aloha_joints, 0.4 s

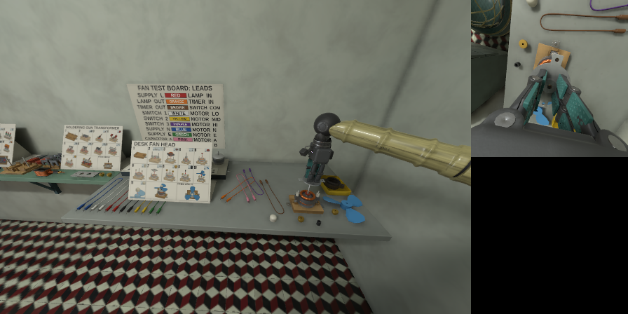R joints 113 58 79 103 104 96 -41, 719 -333 169, 0 0 -100, 100 -8 0, 21. Torso joints 481. Base. Camera 142 0 559, 89 1 -46, 1 -100 0
[1.975, 1.011, 1.383, 1.800, 1.813, 1.671, -0.711, 0.18, 0.481, 0.000, 0.000, 0.000]

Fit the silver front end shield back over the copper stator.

[1.966, 1.014, 1.375, 1.806, 1.804, 1.656, -0.710, 0.00, 0.481, 0.000, 0.000, 0.000]
